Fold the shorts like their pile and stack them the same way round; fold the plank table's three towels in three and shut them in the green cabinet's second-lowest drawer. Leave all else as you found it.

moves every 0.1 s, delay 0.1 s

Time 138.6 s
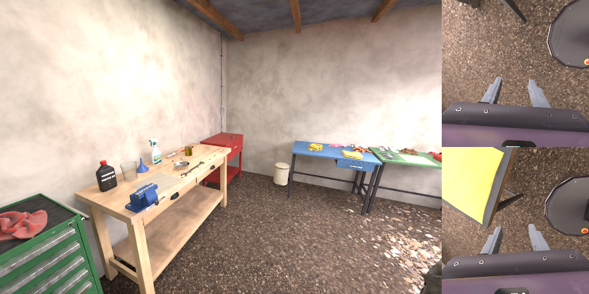C517 R573664252520596522436530430050e533632159 L517663303520596522436529429050e421627281 E543517

R496498498 B489508525
B487510530
B486512535
B484514540
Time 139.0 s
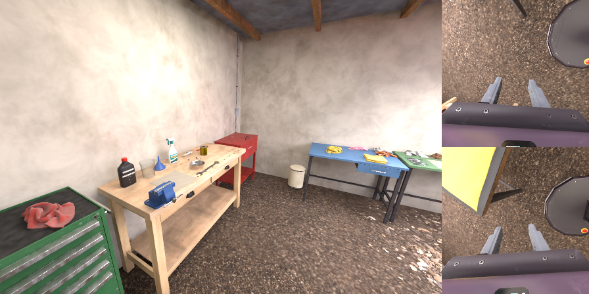C517 R573663252520595522436530430050e534632159 L517663303520596522436530429050e423627283 E543517

B482515544
B479516549
B477518554
B476519558
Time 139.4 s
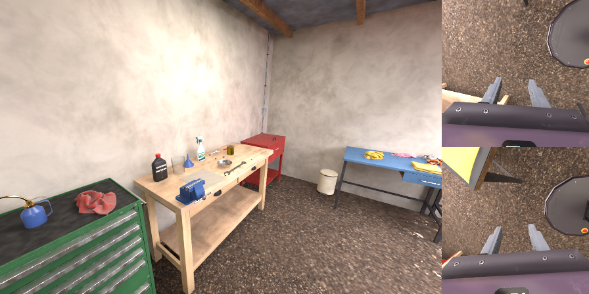C517 R573663252520596522436530430050e534632158 L517663303520596522436529429050e424627283 E543517

B474520561
B472521565
B471522569
B470523572
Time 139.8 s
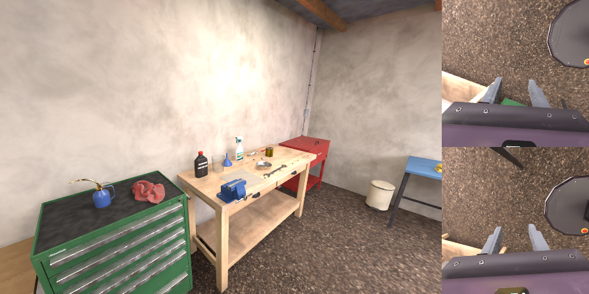C517 R573663252520595522436530429050e534632158 L517663303520596522436529429050e425627283 E543517

B468524574
B467525577
B467525579
B466526581
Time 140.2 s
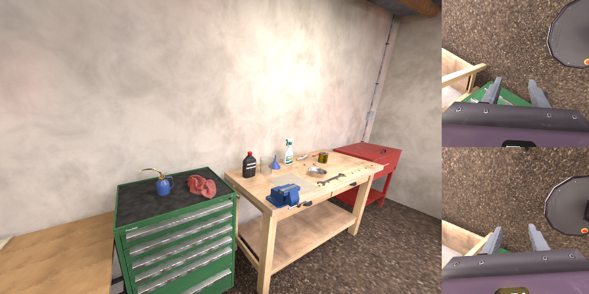C517 R573663252520595522436530430050e534632158 L517663303520596522436529429050e425627283 E543517

B465526582
B464526583
B464527584
B464527584
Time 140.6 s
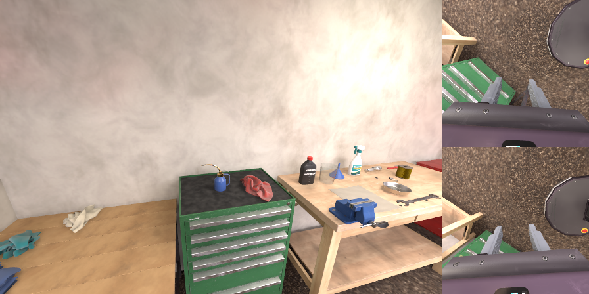C517 R573663252520596522436530429050e534632157 L517663303520596521436529429050e426627283 E543517

B464527584
B464526584
B465526583
B465526582
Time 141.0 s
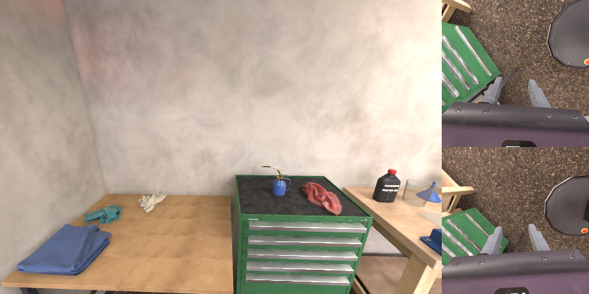C517 R573663252520595522436530429050e535632157 L518663303520596521436529429050e426627283 E543517

B466526580
B467525578
B468524576
B469523574
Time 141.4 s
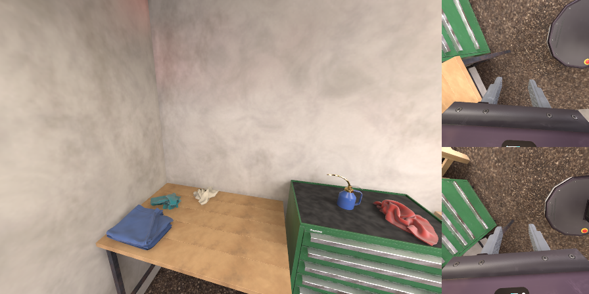C517 R573663252520595522436530429050e535632158 L518663303520596521436529429050e426627283 E543517

B470523571
B471522567
B473521563
B475519560
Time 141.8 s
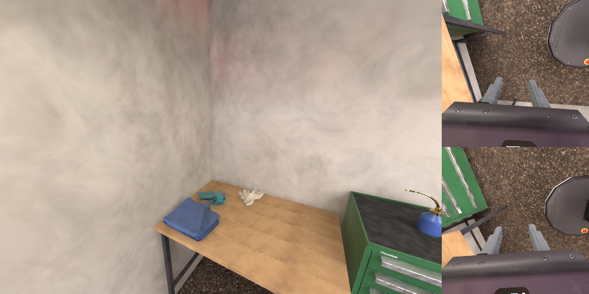C517 R573663252520595522436530430050e535632158 L518663303520596521436529429050e425627283 E543517

B477518556
B479517552
B481516547
B482514542
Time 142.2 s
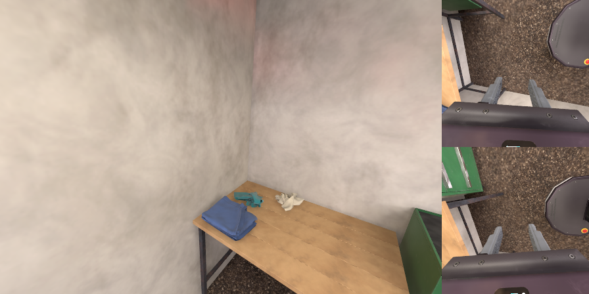C517 R573663253520595522436530430050e534632159 L518663303520596522436529429050e424627282 E543517

B484513537
B487511533
B489509527
B491507522
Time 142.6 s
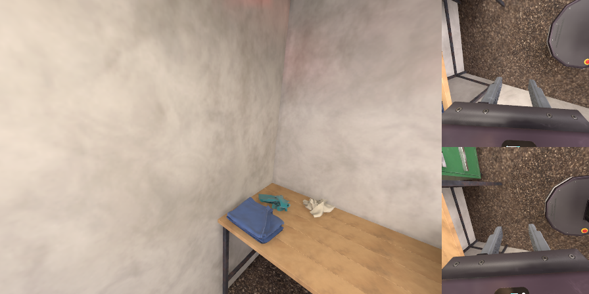C517 R573663253520595522436530430050e535632159 L518663304520596522436530429050e424627282 E543517

B493506517
B496504511
B498502505
hold
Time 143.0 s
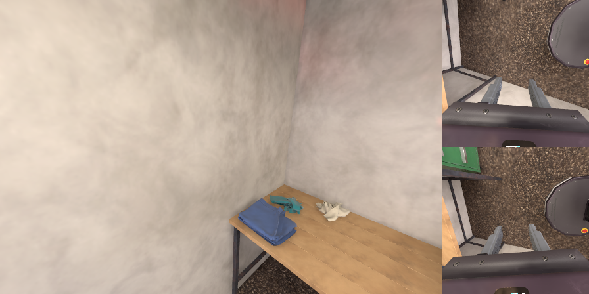C517 R573663253520595522436530430050e534632159 L518663304520596522436530429050e422627281 E543517

hold
hold
hold
hold
E497502
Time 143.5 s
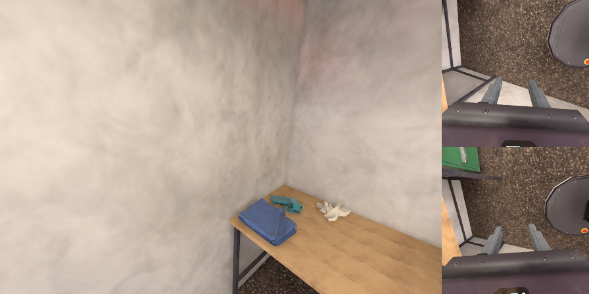C517 R573663252520595522436530430050e534632159 L518663304520596522436529429050e421627281 E543517

E480509
E450522
E416536
E390546
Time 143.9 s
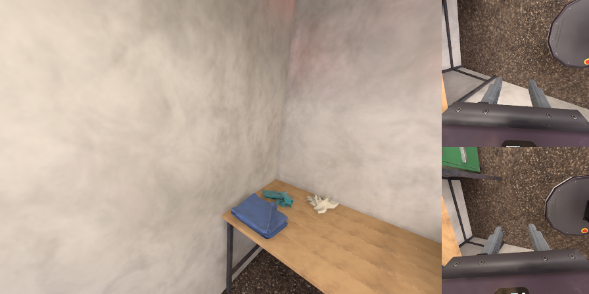C519 R571663258518595523441530425050e539631162 L511662305518596523441529425050e417626275 E538519

E380551
E388547
E413537
E448522
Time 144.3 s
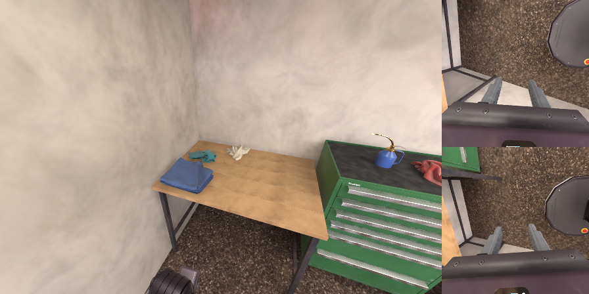C531 R548658288505595529484530406050e565626189 L473658302505596529484529406050e404622231 E510531

hold
hold
hold
hold
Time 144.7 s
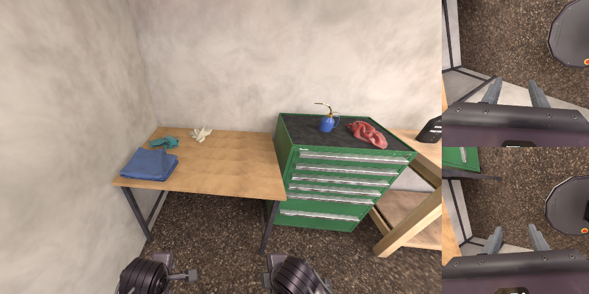C535 R536656297500595530501530405050e570625201 L461656296500596529501529404050e405620215 E500535

hold
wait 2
B503501500
B509503499
B515505499
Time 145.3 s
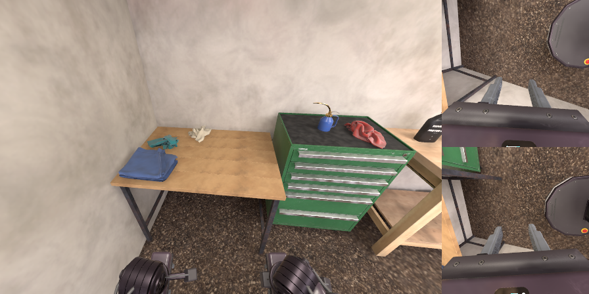C535 R536656297500595530501530405050e570625202 L460656297500596530501530404050e405620215 E500535

B521508499
B527510498
B532511497
B537513497
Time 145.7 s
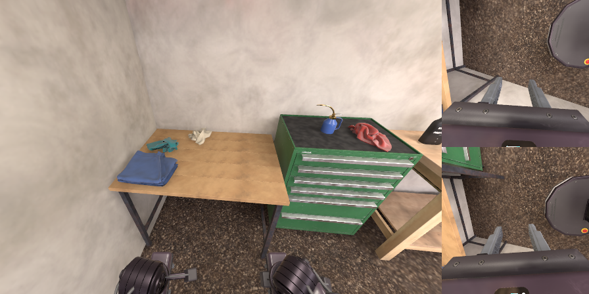C535 R536656297500595530501530405050e571625200 L460656297500596530501530405050e406620213 E500535

B541515497
B546516497
B550517497
B553518496
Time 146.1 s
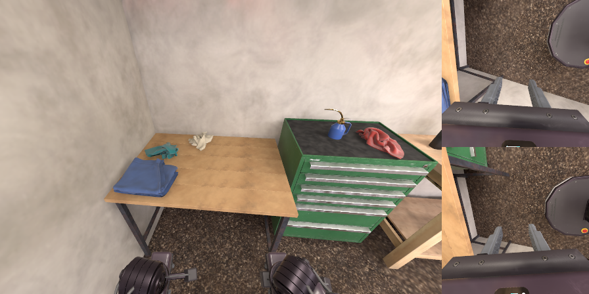C535 R536656297500595530501530405050e571625200 L460656297500596530501530405050e406620212 E500535

B555520496
B558521496
B560521496
B561521495
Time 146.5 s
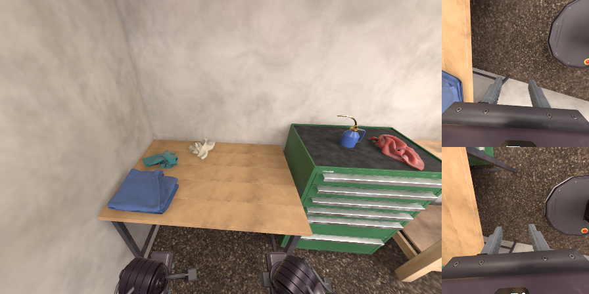C535 R536656297500595530501530405050e572625199 L460656296500596530501530404050e406620211 E500535

B562521495
B563522495
B562522496
B561521496
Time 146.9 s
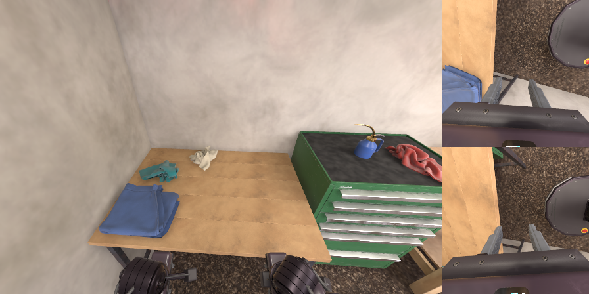C535 R536656297500595530501530405050e572625198 L460656296500596529501529404050e406620211 E500535

B559521496
B557520495
B554519496
B552518496
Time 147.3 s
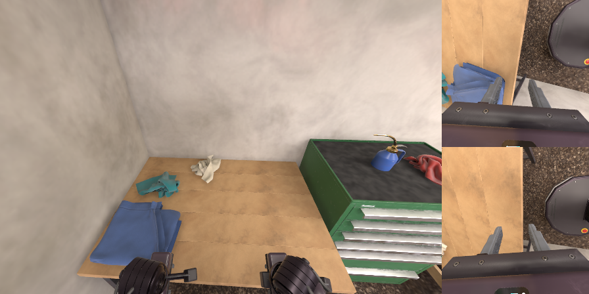C535 R536656296500595530501530405050e572624198 L461656296500596529501529404050e406620211 E500535

B548517496
B544516497
B540514498
B535512498
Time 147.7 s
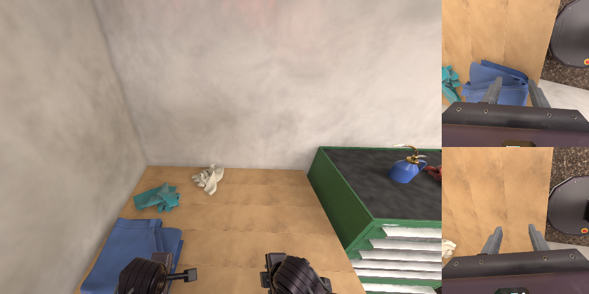C535 R536656296500596530501530404050e572624199 L460656296500596529501529404050e406620211 E500535

B530510497
B524509498
B519507499
B513505499
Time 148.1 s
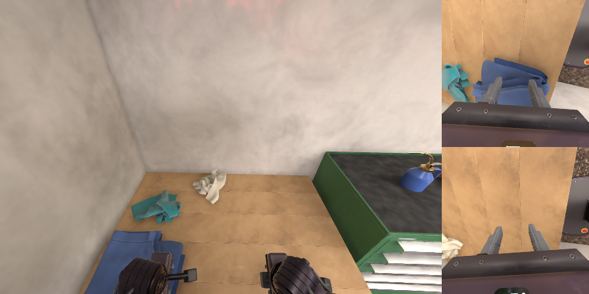C535 R536656296500596530501530404050e571624199 L460656296500596529501529404050e405620212 E500535

B507502499
hold
hold
hold
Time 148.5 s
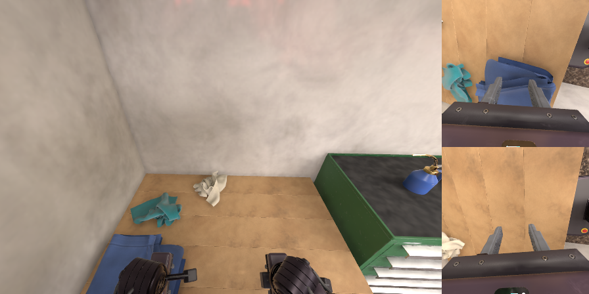C535 R536656296500595530501530405050e571624201 L461656296500596529501529404050e405620214 E500535

hold
hold
E504507
E516525
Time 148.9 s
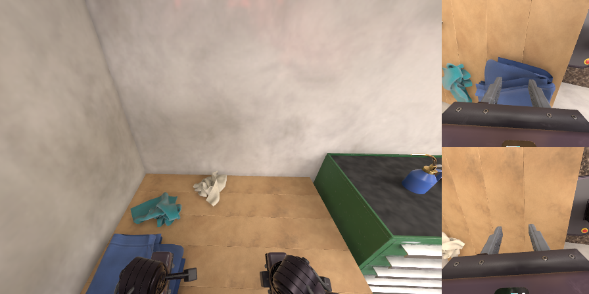C535 R536656297500595530501530405050e570625201 L461656296500596529501529404050e405620214 E500536

E530546
E535554
E527541
hold
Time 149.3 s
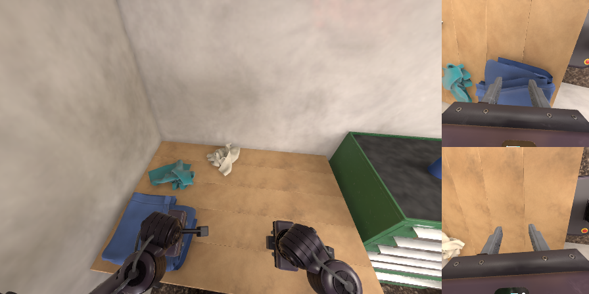C545 R544652294503595530490530405050e567621195 L469652302503596529490529405050e404616227 E507546

hold
hold
hold
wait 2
L501499501500503501500
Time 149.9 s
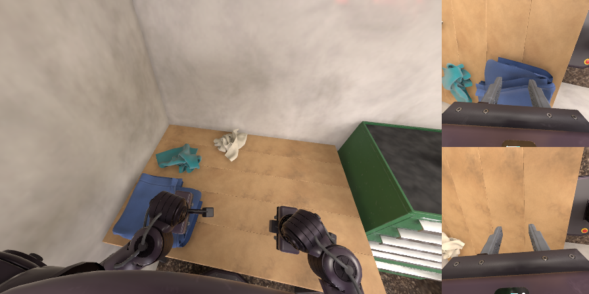C548 R546651293504595529486530406050e566620193 L471651304504596529487529405050e404615231 E509549

L503498504501506502500
L505497507501508503500
L506497510501510504500
L508497513501512505500
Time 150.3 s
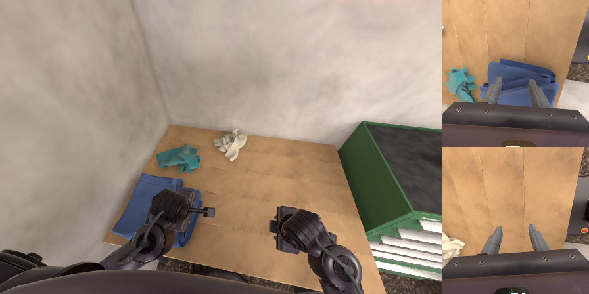C548 R546651293504595529486530406050e566620193 L472650306504595530478530407050e405616233 E509549

L509496515501514506500
L510496518501515506500
L511497521501516506500
L512498522501516506500
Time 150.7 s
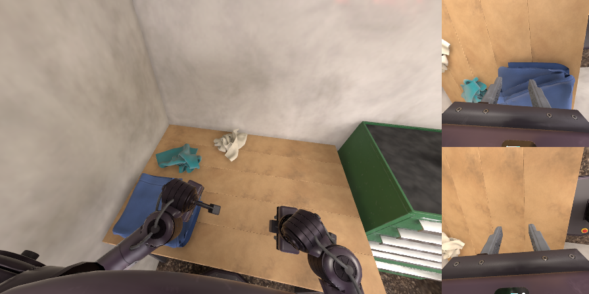C548 R546651293504595529486530406050e566620193 L476649313502595530457528414050e411620240 E509549

L512498523502516506500
L512498525502516506500
L513498526502515506500
L513499527502515506500
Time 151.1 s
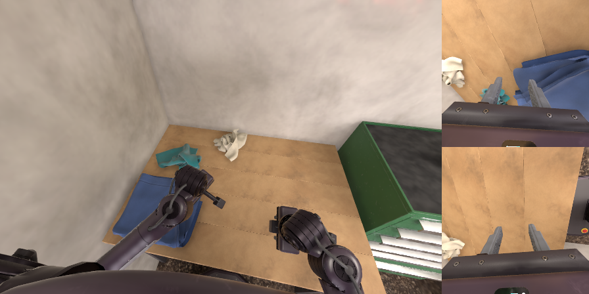C548 R546651293504595529486530406050e566620193 L481649324500595532435524428050e420623247 E509549

L514499527501516506500
L514499528501516506500
L514499529501516506500
L515500531501516505500
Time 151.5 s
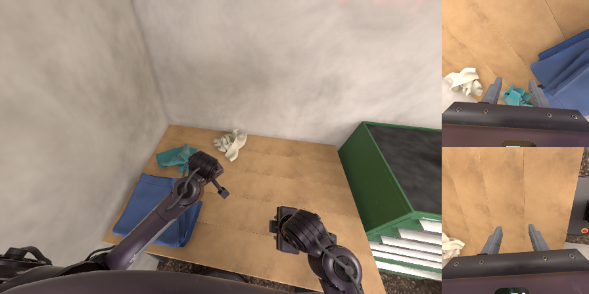C548 R546651292504595529486530406050e566620193 L487649336499594533417518447050e429625256 E509549

L517502532500517504500
L517504534499517504500
L517505536500516503500
L518507539500516503500
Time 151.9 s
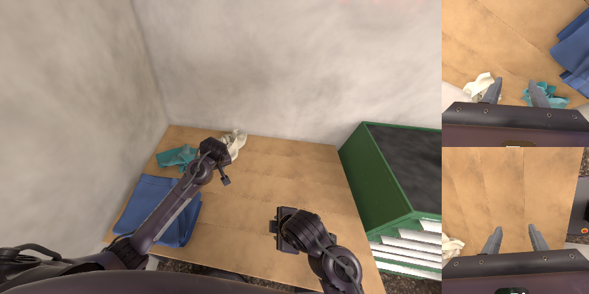C548 R546651292504595529486530406050e566620193 L494650351500595533405511470050e442624265 E509549

L518509541499517504500
L518509541500516504500
L518509539500515503500
L516508535500514503500
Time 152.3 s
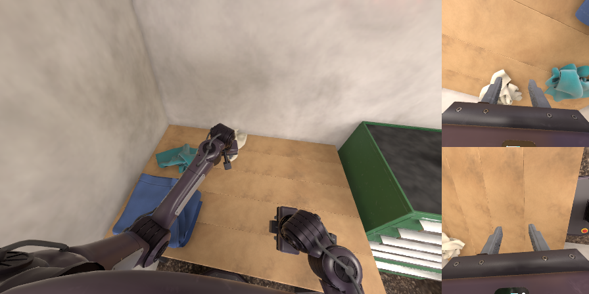C548 R546651292504595529486530406050e566619193 L503654369503595531400505494050e454619277 E509549

L513507531500511502500
L509505525500508501500
L507503518500506501500
L503502509501504501500
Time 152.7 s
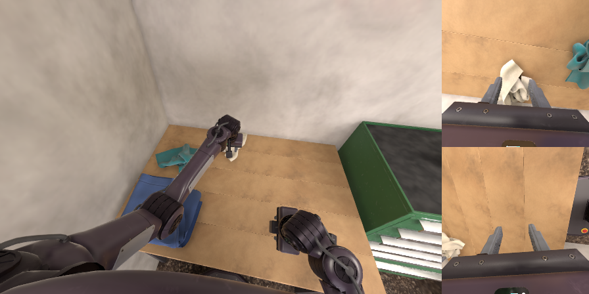C549 R546651292504595529486530406050e566619192 L509658383504596529401501512050e461609288 E509549

L500500502
hold
hold
hold
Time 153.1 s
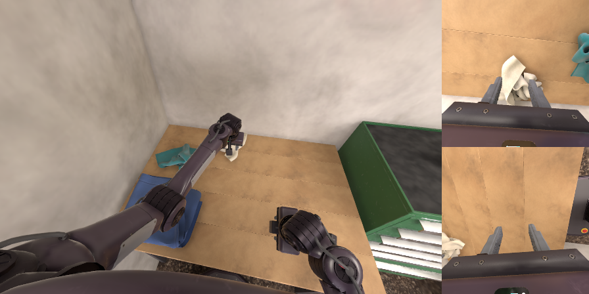C549 R546651292504595529486530406050e566619192 L510658386505596529401500516050e462607291 E509549

hold
L499499500
L499499501
hold
hold
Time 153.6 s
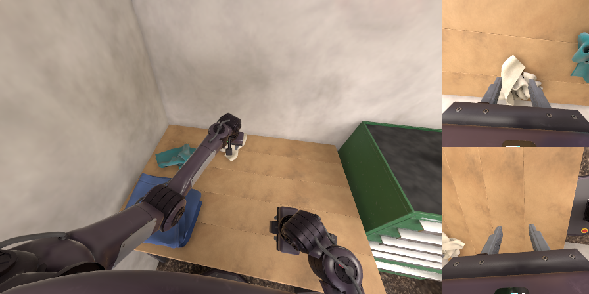C549 R546651292504595529486530406050e566619192 L510658386504595529401500516050e463607291 E509549

hold
L495512504496500500497
L492525509492500501500
L493523509492500501500
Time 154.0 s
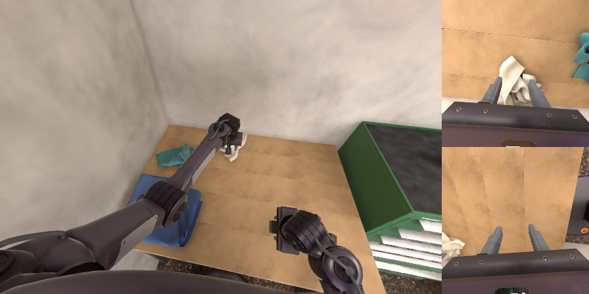C548 R546651292504595530486530406050e566619193 L509662388504597525401500516050e463605293 E509549

L494516506495500501497
L495512504496499501500
L495508502497499500500
L498503499499500500500e512463515
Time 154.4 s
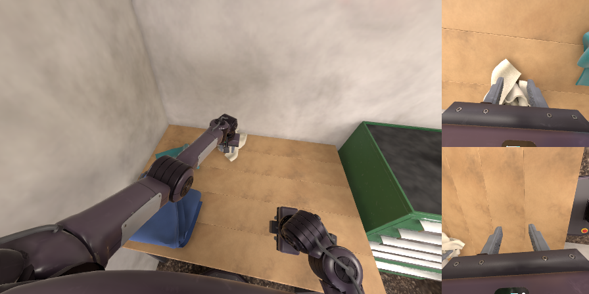C549 R546651292504595529486530406050e566619192 L507670391503599517401500515044e468591302 E509549

L498501496e507480508
Le502495502
L497499496500500500497
hold
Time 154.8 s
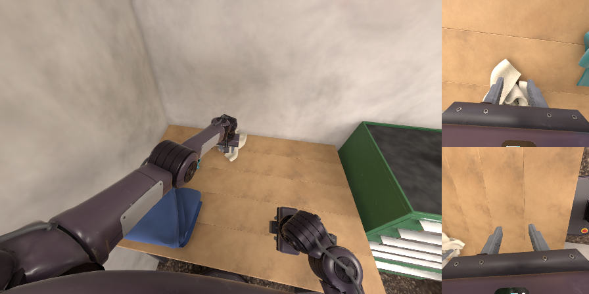C549 R545651292504595529486530406050e566619192 L506671391503599516401500515044e471581306 E509549

hold
R499500499
L498499497
R499501499e497504502 L498500497
